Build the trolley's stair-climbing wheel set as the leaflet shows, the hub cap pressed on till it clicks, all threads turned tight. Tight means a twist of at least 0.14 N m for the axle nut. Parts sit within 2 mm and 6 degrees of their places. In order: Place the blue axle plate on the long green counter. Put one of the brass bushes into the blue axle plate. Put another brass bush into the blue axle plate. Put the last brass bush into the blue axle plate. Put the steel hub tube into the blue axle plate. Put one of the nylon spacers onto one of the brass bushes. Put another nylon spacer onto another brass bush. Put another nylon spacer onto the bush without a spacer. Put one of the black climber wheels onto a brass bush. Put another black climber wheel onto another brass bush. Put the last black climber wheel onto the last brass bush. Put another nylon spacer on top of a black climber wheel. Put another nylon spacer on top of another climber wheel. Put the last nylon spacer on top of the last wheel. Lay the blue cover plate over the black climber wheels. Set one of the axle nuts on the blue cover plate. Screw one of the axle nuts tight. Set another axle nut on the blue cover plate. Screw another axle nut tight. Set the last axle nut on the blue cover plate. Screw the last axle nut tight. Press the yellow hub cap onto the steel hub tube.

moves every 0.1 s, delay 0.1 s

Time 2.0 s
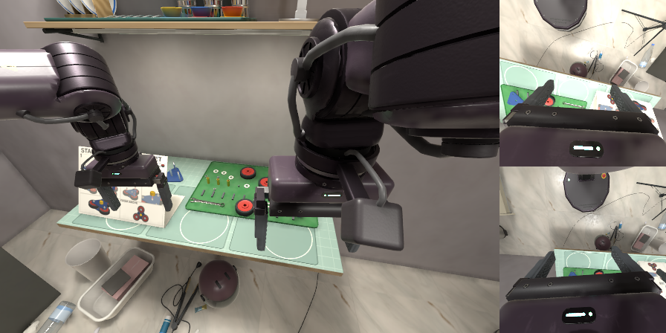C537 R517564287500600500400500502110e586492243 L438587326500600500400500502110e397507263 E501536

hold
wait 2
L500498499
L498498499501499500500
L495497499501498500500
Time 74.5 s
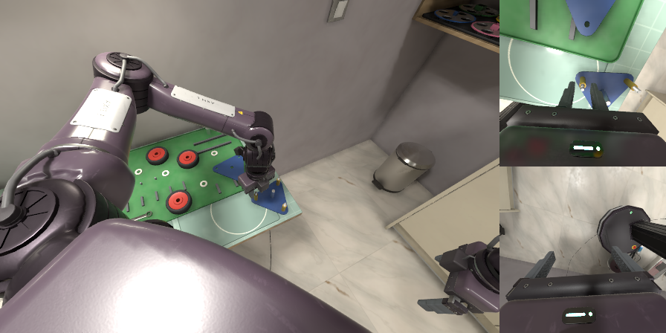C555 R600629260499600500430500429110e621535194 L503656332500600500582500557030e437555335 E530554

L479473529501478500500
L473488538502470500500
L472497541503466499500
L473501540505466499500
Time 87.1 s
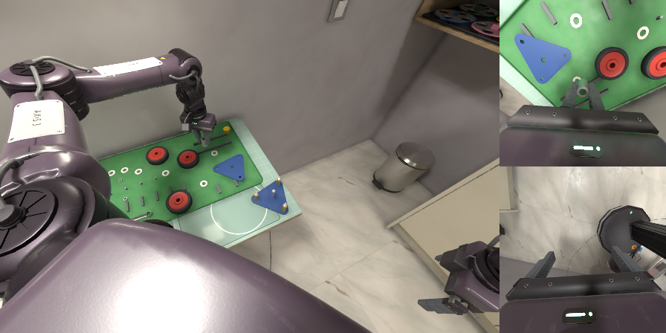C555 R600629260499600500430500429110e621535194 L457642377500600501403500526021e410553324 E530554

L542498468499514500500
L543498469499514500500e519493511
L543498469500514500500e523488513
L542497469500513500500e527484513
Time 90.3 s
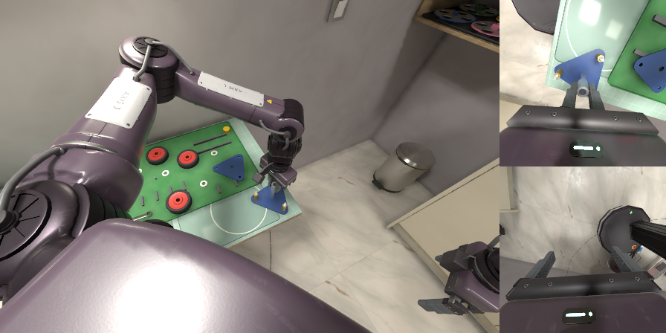C555 R600629260499600500430500429110e621535194 L519649332500600500436500577021e452550336 E530554

L498504500500500499500e501499500
L499503500
L499504499
L499504499
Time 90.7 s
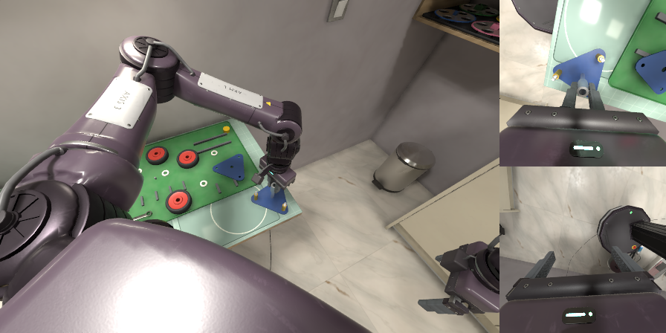C555 R600629260499600500430500429110e621535194 L519651333500600500436500577021e452549336 E530554

hold
L499500500
hold
hold
L499504499
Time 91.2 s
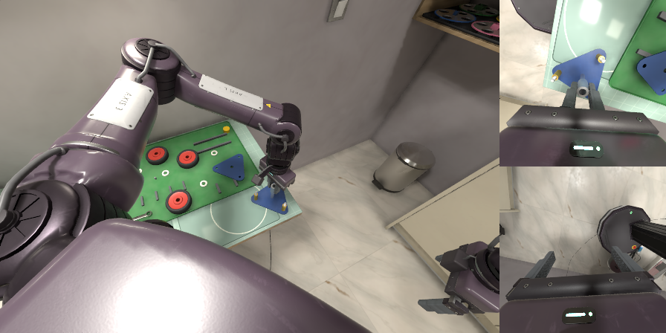C555 R600629260499600500430500429110e621535193 L519652333500600500436500577021e452550336 E530554

L499509499
L499511500
L499511500
L499511499
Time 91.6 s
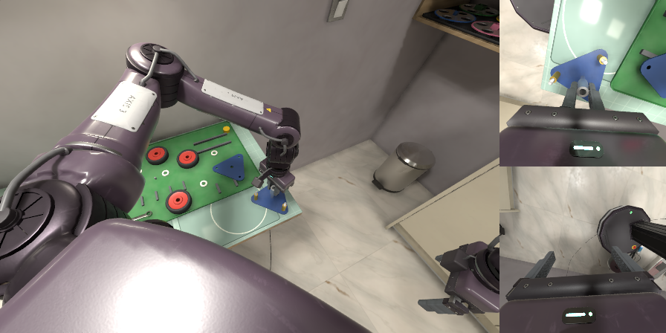C555 R600629260499600500430500429110e621535194 L519656333500600500436500577021e453552336 E530554

L499510499
L498510500
L498510500
L499509499
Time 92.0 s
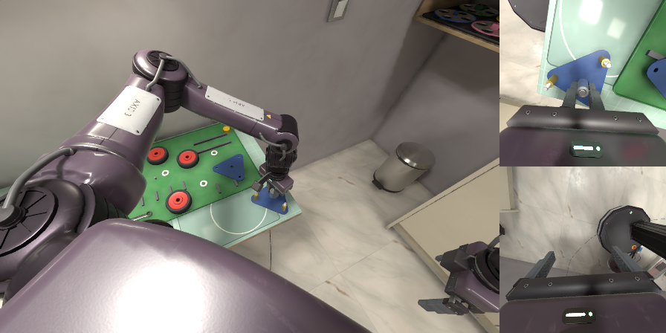C555 R600629260499600500430500429110e621535194 L519661333500600500436500577021e454555336 E530554

L499506499
L499502500
hold
hold
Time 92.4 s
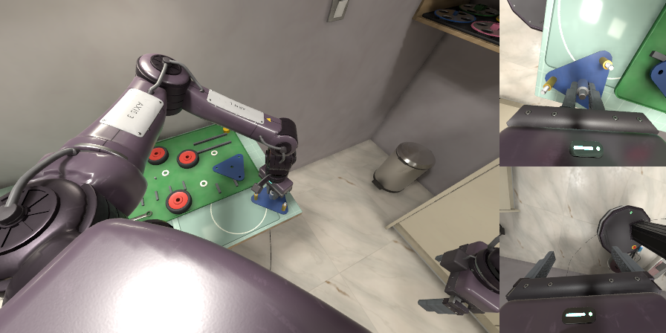C555 R600629260499600500430500429110e621535194 L519664333500600500436500577021e455557336 E530554

L499501500500500500517
hold
hold
hold
hold
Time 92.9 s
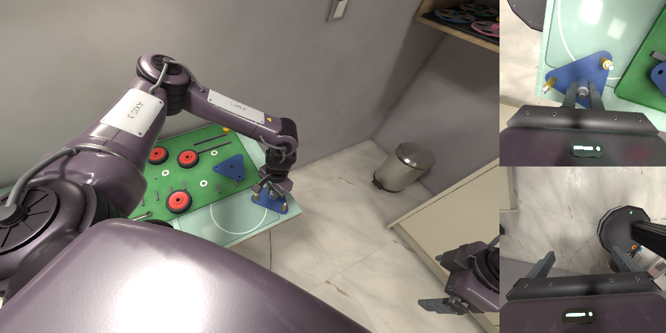C555 R600629260499600500430500429110e621535194 L519664333500600500436500577022e455557336 E530554

hold
hold
hold
L499486499
L498472500e496484501
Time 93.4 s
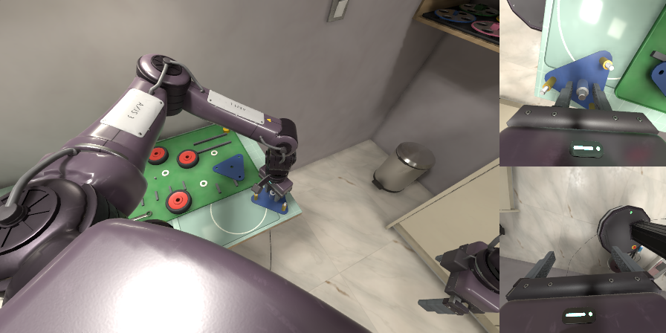C555 R600629260499600500430500429110e621535194 L519664333500600500436500577038e455557336 E530554

L491463502500502500500e487477501
L481462503500506500506
L466473506500510500500
L455487509500514500500
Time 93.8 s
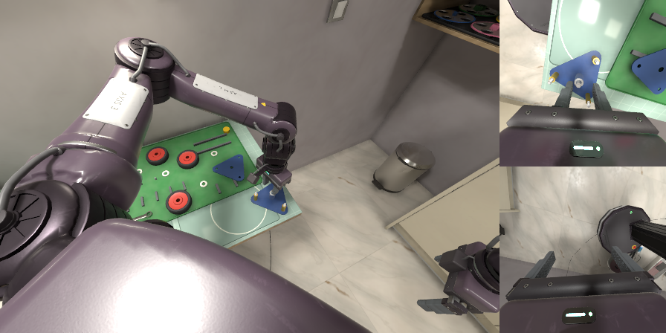C555 R600630260499600500430500429110e621536194 L515650334500600500440500580038e448549336 E530554

L451497511500517500500
L452501511500517500500e460494489
L455502510500517501500e464496488
L457501509500518501500e465500486
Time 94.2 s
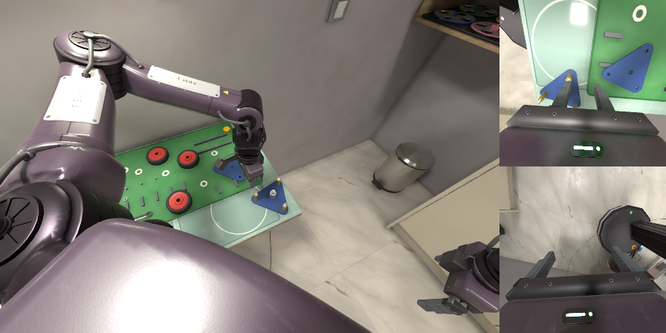C555 R600629260499600500430500429110e621536194 L495647338501600500461500592044e428545332 E530554

L457502509500518500500e466501484
L456502509500517500500e467503482
L454503509500517500500e464510478
L454504510500517500500e468512477
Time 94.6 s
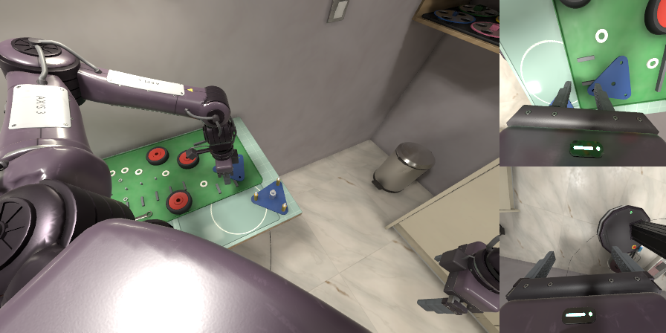C555 R600629260499600500430500429110e621536194 L476648343500600500487500599044e411546325 E530554

L457508509501515501500
L464512508501513501500
L475516505500509501500
L487517502500505500500
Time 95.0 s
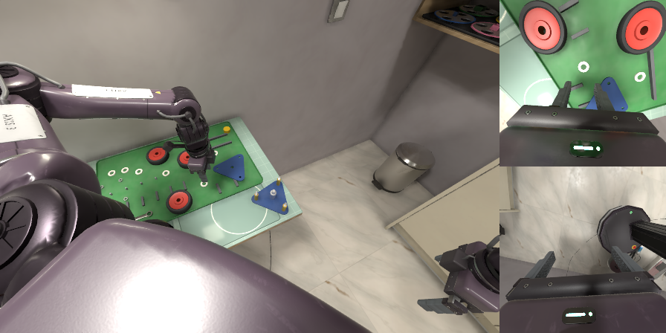C555 R600629260499600500430500429110e622535194 L457652347500600500510500599044e399550315 E530554

L495510500
hold
L500499499
hold
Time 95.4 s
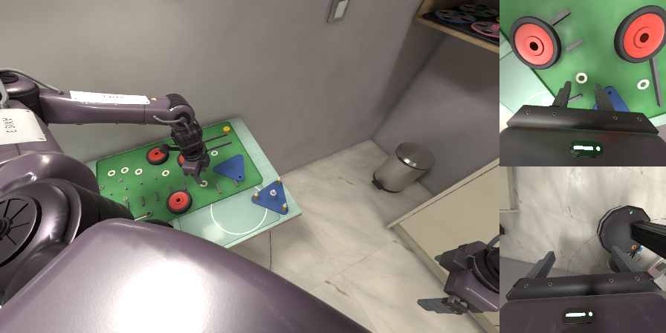C555 R600629260499600500430500429110e621535194 L454657348500600500515500599044e398551314 E530554

hold
hold
L501499499
L502499499
hold
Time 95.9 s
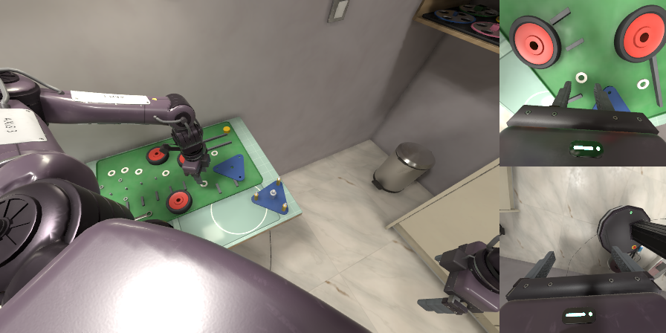C555 R600629260499600500430500429110e621535194 L454656348500600500514500599044e398551314 E530554

hold
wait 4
L498509497
L498519495
Re500498502 L498522496e505509505
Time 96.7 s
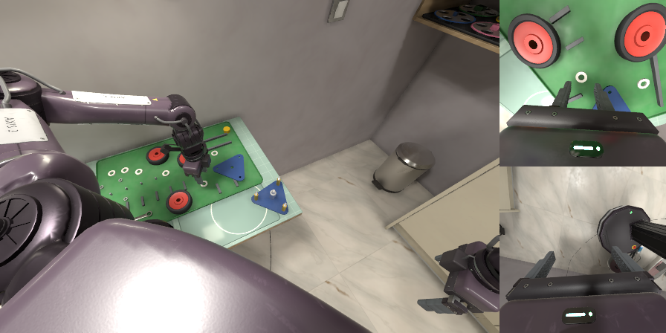C555 R600629260499600500430500429110e621535194 L454658348500600500514500599044e399552315 E530554

L500520498e505511504
L500515498
L500509500
L499504499
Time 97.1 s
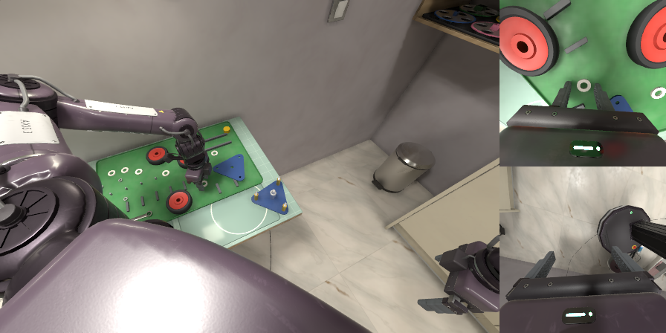C555 R600629260500600500430500429110e621535194 L454667347500600500514500599044e401555316 E530554

L500501499
hold
L500500499500500500460
L500500499500500500460
L500500499500500500460
hold
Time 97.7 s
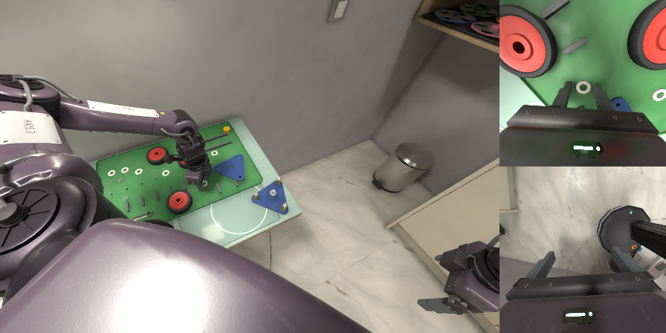C555 R600629260499600500430500429110e621535194 L454668347500600500514500599044e401555317 E530554

hold
L500501499500500500467
hold
hold
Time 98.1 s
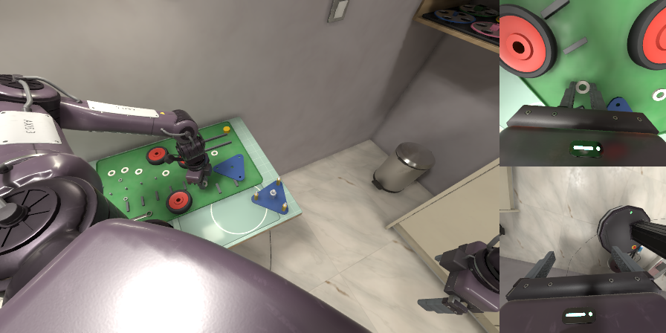C555 R600629260499600500430500429110e621535194 L454668347500600500514500599026e401555317 E530554

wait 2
L500486499
L501471498
L506460496
L515457493
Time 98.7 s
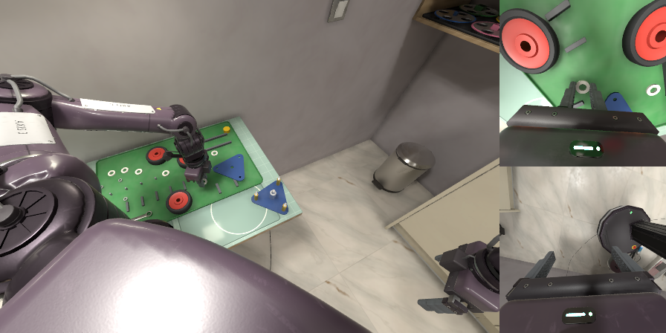C555 R600629260499600500430500429110e621535194 L454662347500600500514500599026e399554314 E530554

L529467489
L542480485
Re500498502 L549490482e534493529
L551495481
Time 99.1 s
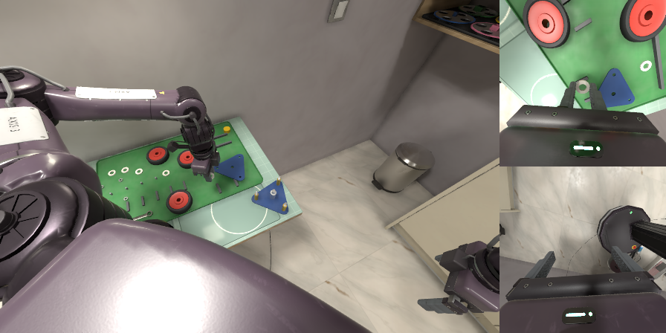C555 R600629260500600500430500429110e622535194 L466648343500600501514499599026e402552318 E530554

L550496481
L549497480
L549497481
L549498482e549498518
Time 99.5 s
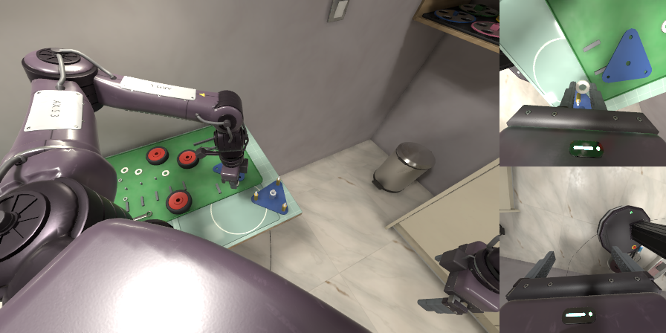C555 R600629260499600500430500429110e621535194 L488646334500600500514500599026e420550330 E530554

L550498482
L549497482
L548497481e554495505
L547499482e552491502
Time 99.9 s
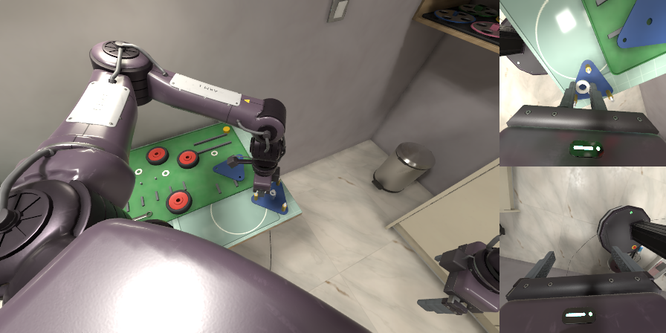C555 R600629260499600500430500429110e621535194 L511646326499600500514500599026e443551336 E530554

L537504486e543500498
L525511490e529507498
L512514495
L503512499
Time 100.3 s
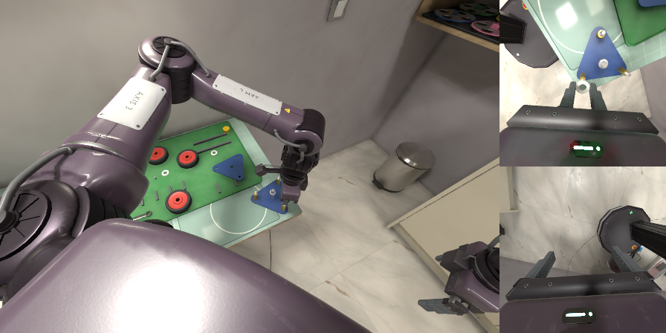C555 R600629260499600500430500429110e620535194 L527648320499600500514500599026e461550336 E530554

L498512500
L498509500
L498505499
hold
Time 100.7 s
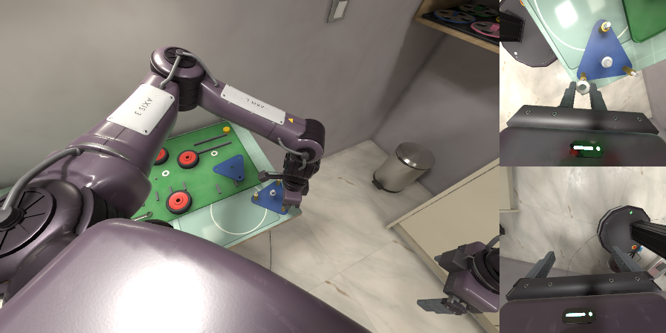C555 R600630260499600500430500429110e621535194 L529654320500600500514500599026e464553335 E530554

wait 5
L498499500
hold
L498500500
hold
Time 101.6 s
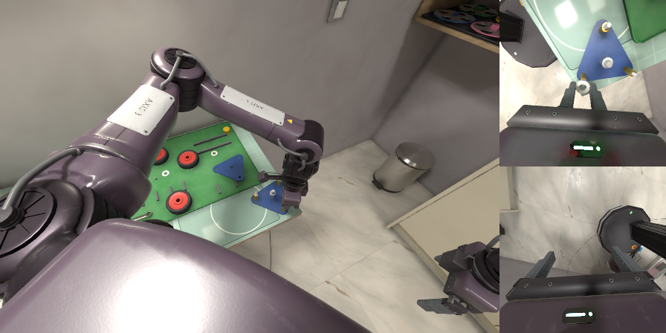C555 R600630260499600500430500429110e621535194 L528654320500600500514500599026e463554336 E530554

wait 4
L498501500
L498504501500500499500
L498508501499500496500
L498509501499500493500
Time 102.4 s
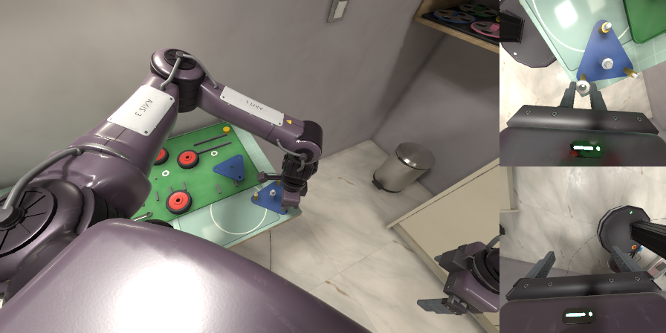C555 R600630260499600500430500429110e621535194 L528655320500600500514500599026e463554336 E530554

L497508500499501492500
L497506499499500493500
L499504499499500495500
L500503499500500498500
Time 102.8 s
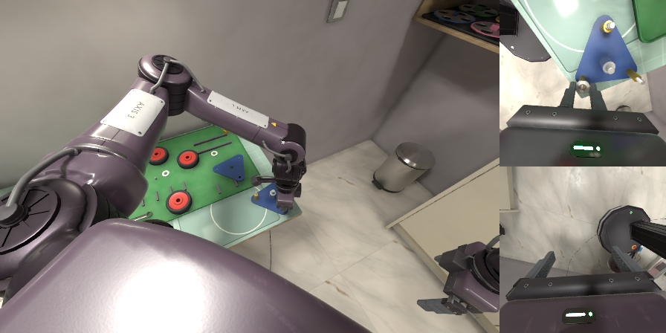C555 R600630260499600500430500429110e621535194 L528659321510599498515500599026e455557336 E530554

hold
L501500499
L501500499
L501500499
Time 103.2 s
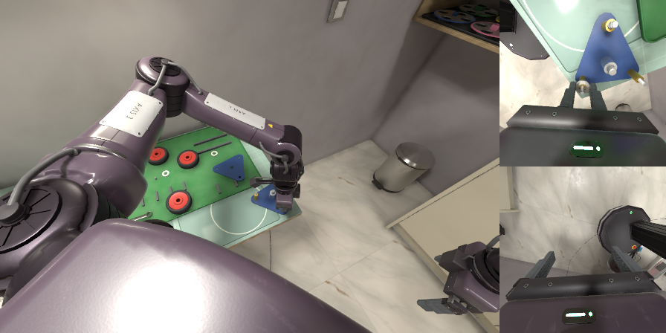C555 R600630260499600500430500429110e621535194 L528660320512599498515500599026e454558336 E530554

L501500499500500501500
L500500499500500502500
L500501500501500504500
L499501500501500505500
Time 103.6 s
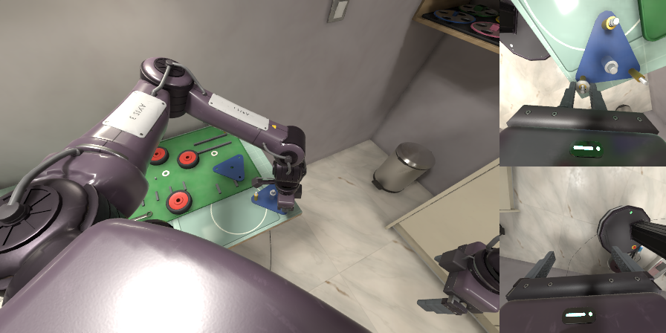C555 R600630260499600500430500429110e621535194 L529660320510599498515500599026e457558336 E530554

L498501500501500506500
L497501500501500506500
L497500500501500504500
L498500500
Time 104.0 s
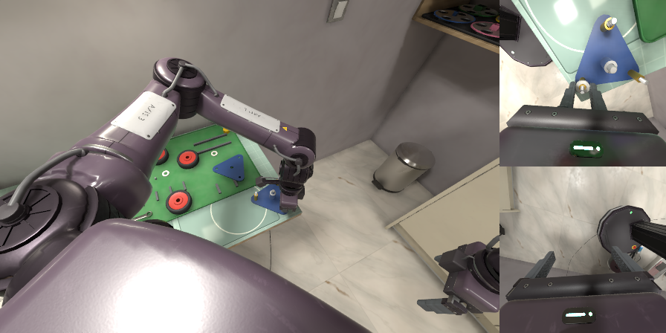C555 R600630260499600500430500429110e621535194 L528661320501600500515500599026e463558335 E530554

hold
hold
L499503499
L499508499
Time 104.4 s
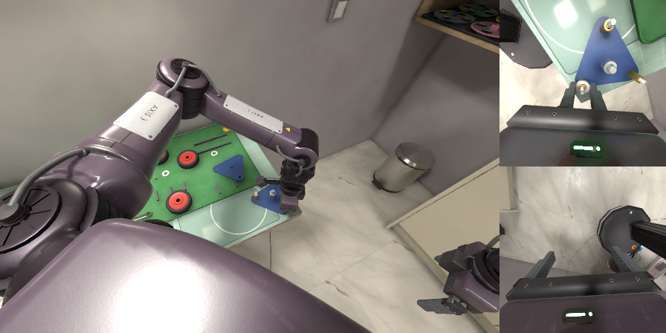C555 R600630260499600500430500429110e621535194 L528661321500600500515500599026e464558335 E530554

L499509499e504504499
L498509500e505502499
L498509500
L499508500
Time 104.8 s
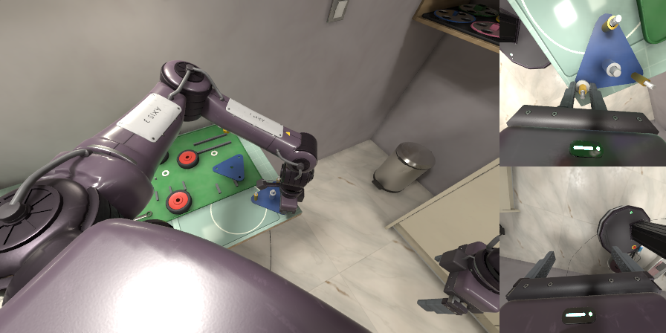C555 R600629260499600500430500429110e621535194 L528665320500600500515500599026e465559335 E530554

L499507500
L499505499
L499503499
hold
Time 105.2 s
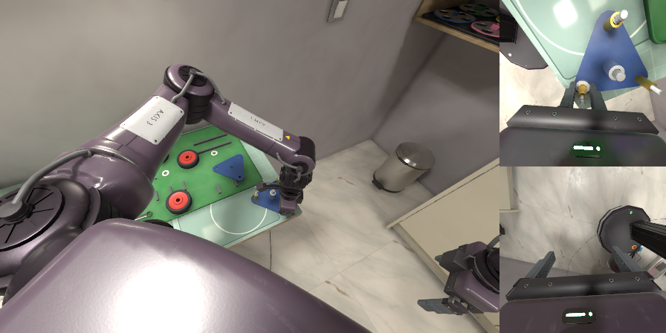C555 R600629260499600500430500429110e621535194 L528668320500600500515500599026e466561334 E530554

hold
L499500500500500500514
hold
hold
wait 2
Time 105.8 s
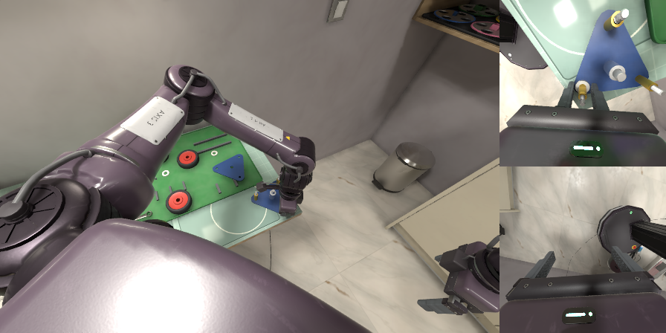C555 R600629260499600500430500429110e621535194 L528668321500600500515500599039e466561335 E530554

hold
hold
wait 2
L498486499
L498471500
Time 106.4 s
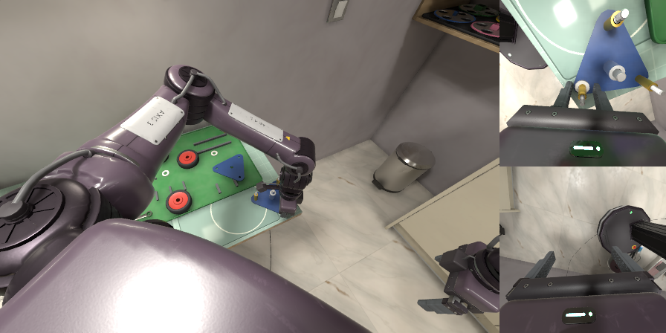C555 R600629260499600500430500429110e621535194 L528668320500600500515500599040e466561334 E530554

L497459503
L492454506500502500504
L480464517500505500500e475477503
L469478528500508500500e467481502
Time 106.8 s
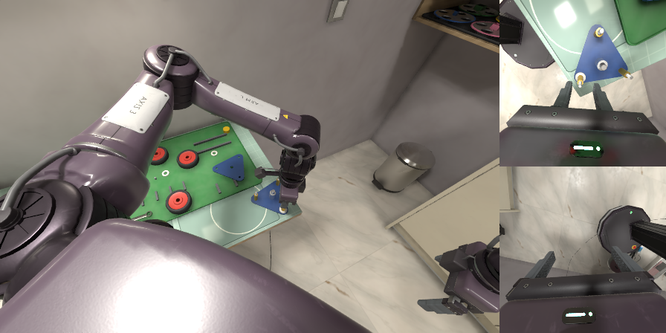C555 R600629260499600500430500429110e620535194 L526650323500600501517499599040e460553336 E530554

L463490534499510500500e464488500
L461498536499510500500e466493498
L460502536500511500500
L461501536501513500500
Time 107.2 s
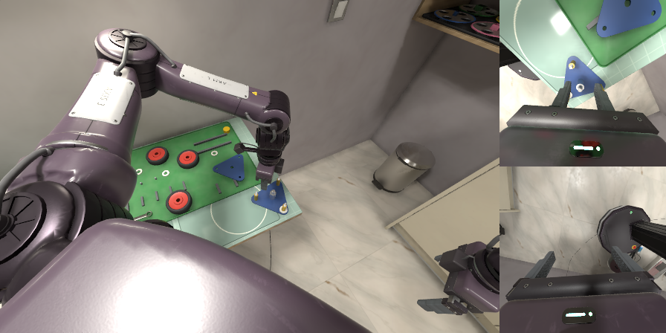C555 R600629260499600500430500429110e621535194 L510646338500600500531500595044e445546336 E530554

L461501536501513500500
L461501536500513500500
L461501536500513500500e480498494
L461502535500513501500e485496495
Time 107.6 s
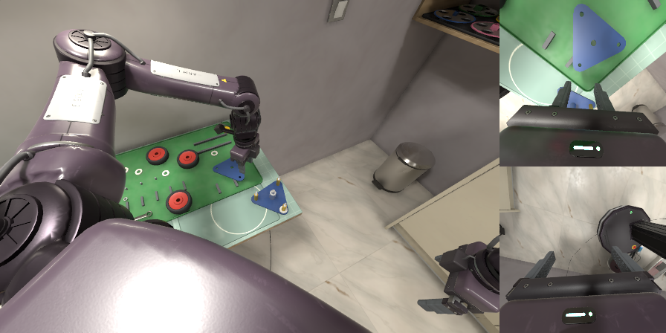C555 R600629260499600500430500429110e621535194 L493647355501600500550500587044e430546333 E530554

L462502535501513500500e490498496
L462501536501513500500e489501496
L462501536501512500500e491506497
L462502534500511500500e497506499
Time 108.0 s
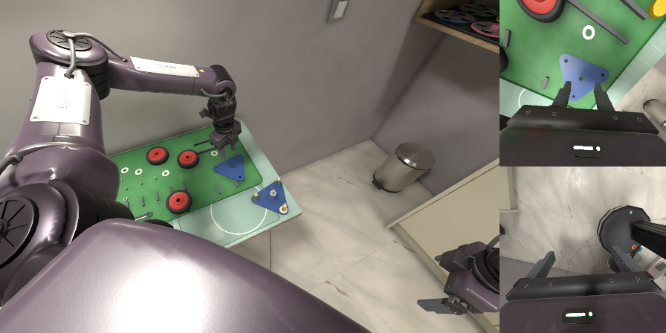C555 R600629260499600500430500429110e621535194 L476648371500600500566500575044e423545331 E530554

L465507531500510500500e501507501
L471511527501508500500e503512502
L481516517501505501500e507513504
L490517508501503501500
